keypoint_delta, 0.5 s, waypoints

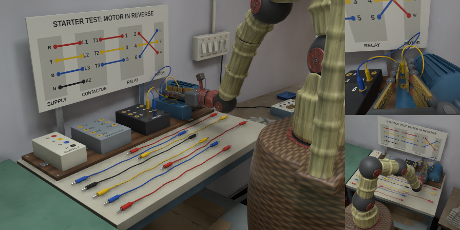R -15 450 1448, -72 8 69, 69 1 72, 11. Base. Camera 561, 0 35 93, 100 1 0

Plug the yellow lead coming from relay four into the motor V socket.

R500508500507500508492499492 B500500500
